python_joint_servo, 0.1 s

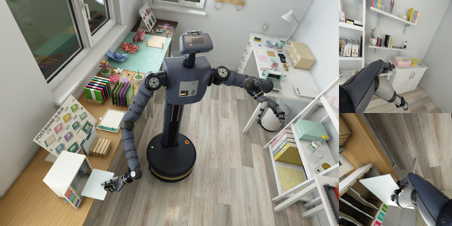R joints 26 36 -34 63 -10 -87 -76, 487 -586 101, 4 -100 4, -4 -4 -100, 0, tips 15 41 124, 23 54 126, 6 54 125, -10 43 56, -22 42 51. L joints 59 73 -30 141 37 -99 123, 493 330 550, 78 -23 -58, -41 -89 -20, 96, tips 15 12 123, 21 -106 124, 4 -106 125, -13 -107 122, -28 -104 102. Torso joints 771. Base. Camera 996 -380 1263, -65 20 -74, 21 97 8
right.servo_j([0.454, 0.632, -0.585, 1.098, -0.167, -1.519, -1.330])
right.gripper.move(0.000)
right.move_thumb(0.015, 0.041, 0.124)
right.move_index(0.023, 0.054, 0.126)
right.move_middle(0.006, 0.054, 0.125)
right.move_ring(-0.010, 0.043, 0.056)
right.move_little(-0.022, 0.042, 0.051)
left.servo_j([1.028, 1.272, -0.516, 2.468, 0.649, -1.723, 2.151])
left.gripper.move(0.096)
left.move_thumb(0.015, 0.012, 0.123)
left.move_index(0.021, -0.106, 0.124)
left.move_middle(0.004, -0.106, 0.125)
left.move_ring(-0.013, -0.107, 0.122)
left.move_little(-0.028, -0.104, 0.102)
torso.move(0.771)
base.move(0.000, 0.000, 0.000)

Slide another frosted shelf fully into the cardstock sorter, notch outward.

right.servo_j([0.443, 0.643, -0.572, 1.113, -0.156, -1.507, -1.326])
right.move_thumb(0.017, 0.054, 0.119)
right.move_index(0.022, 0.046, 0.123)
right.move_middle(0.006, 0.048, 0.122)
right.move_little(-0.021, 0.041, 0.052)
left.servo_j([1.029, 1.272, -0.516, 2.469, 0.650, -1.723, 2.151])
